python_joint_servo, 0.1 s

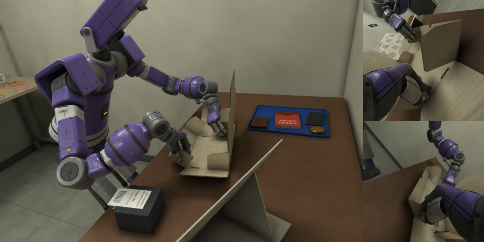R joints 51 42 -24 120 72 -82 -51, 432 -132 58, 23 -2 -97, -1 100 -2, 0, tips 16 41 124, 23 54 125, 4 53 125, -13 50 122. L joints 61 42 -38 101 71 -61 -66, 534 131 22, 43 -1 -90, 1 100 0, 0, tips 16 -39 124, 21 -52 126, 4 -51 125, -13 -47 120. Torso joints 399. Base. Camera 750 -905 611, -33 84 -43, 94 31 -11
right.servo_j([0.886, 0.735, -0.426, 2.095, 1.248, -1.427, -0.892])
right.gripper.move(0.000)
right.move_thumb(0.016, 0.041, 0.124)
right.move_index(0.023, 0.054, 0.125)
right.move_middle(0.004, 0.053, 0.125)
right.move_ring(-0.013, 0.050, 0.122)
left.servo_j([1.057, 0.730, -0.657, 1.771, 1.240, -1.072, -1.152])
left.gripper.move(0.000)
left.move_thumb(0.016, -0.039, 0.124)
left.move_index(0.021, -0.052, 0.126)
left.move_middle(0.004, -0.051, 0.125)
left.move_ring(-0.013, -0.047, 0.120)
torso.move(0.399)
base.move(0.000, 0.000, 0.000)

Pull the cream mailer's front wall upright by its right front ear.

right.servo_j([0.899, 0.725, -0.431, 2.099, 1.251, -1.431, -0.887])
right.move_thumb(0.019, 0.069, 0.110)
right.move_index(0.020, 0.039, 0.118)
right.move_middle(0.005, 0.045, 0.121)
right.move_ring(-0.012, 0.046, 0.119)
left.servo_j([1.056, 0.727, -0.660, 1.762, 1.241, -1.071, -1.156])
left.gripper.move(0.001)
left.move_thumb(0.019, -0.065, 0.112)
left.move_index(0.019, -0.031, 0.116)
left.move_middle(0.004, -0.048, 0.124)
left.move_ring(-0.011, -0.043, 0.118)
